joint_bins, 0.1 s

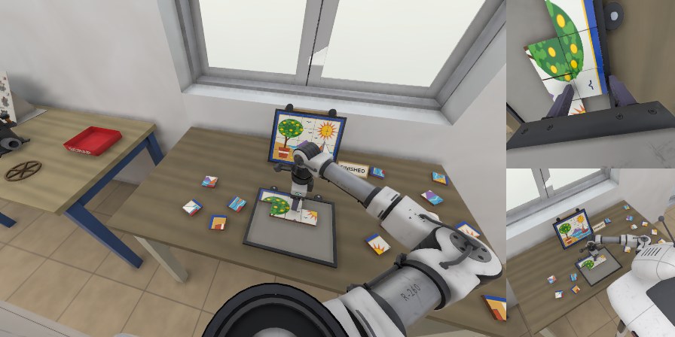R joints 58 84 -96 110 -98 87 -38, 708 -23 30, 0 0 -100, 100 0 0, 66. Torso joints 640. Base. Camera 248 21 634, 68 18 -71, 26 -97 0

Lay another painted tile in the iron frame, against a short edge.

128 129 130 128 130 129 129 153 128 128 128 128
